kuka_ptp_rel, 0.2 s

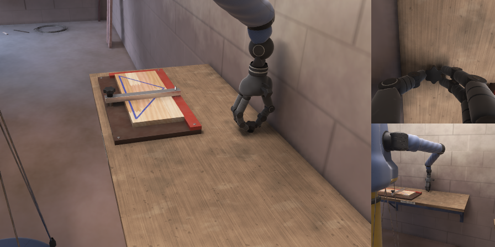R joints 90 29 -120 69 -62 11 -39, 917 -293 854, -1 1 -100, -99 15 1, 31, tips 0 -27 175, 15 28 178, -15 25 177. Torso joints 818. Base. Camera 203 -1236 1475, 39 79 -48, 90 -43 2

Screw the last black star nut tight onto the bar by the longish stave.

PTP_REL {A1 0.46, A2 0.17, A3 0.15, A4 0.40, A5 -0.43, A6 0.08, A7 0.09}
GRIP(15.9)
SET_thumb({thumb_x 0.0, thumb_y -6.9, thumb_z 4.9})
SET_index({index_x 0.0, index_y 4.4, index_z 2.5})
SET_middle({middle_x 0.0, middle_y 4.8, middle_z 3.0})
